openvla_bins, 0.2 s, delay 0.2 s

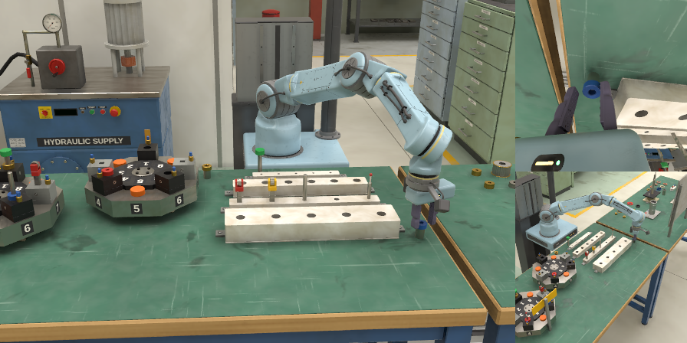R 354 112 1269, 0 92 39, -92 16 -37, 35. Base. Camera 655, 0 -92 -40

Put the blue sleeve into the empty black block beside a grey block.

128 129 128 128 128 128 45 128 128 128
